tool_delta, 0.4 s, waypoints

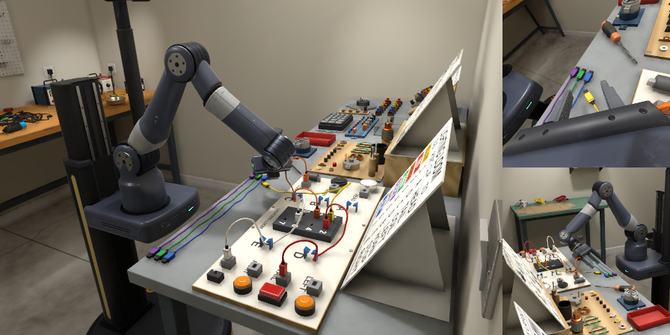R 23 450 1086, -13 58 81, 99 0 16, 55. Base. Camera 511, -2 37 93, 100 6 0

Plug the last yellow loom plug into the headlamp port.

R467499530530498479468 B500500500
